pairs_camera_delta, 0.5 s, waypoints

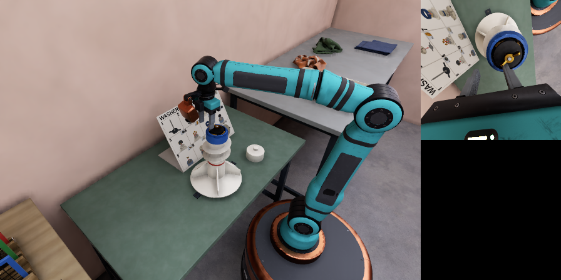R -16 -70 1035, 0 78 63, 67 47 -58, 50. Base. Camera 921, 0 -77 -64

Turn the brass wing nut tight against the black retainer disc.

position x=+30 y=-10 z=+13 rotation rx=+0.2 ry=-13.3 rz=-10.5 grip=-1 | base forward=+0 left=+0 turn_left=+0.0
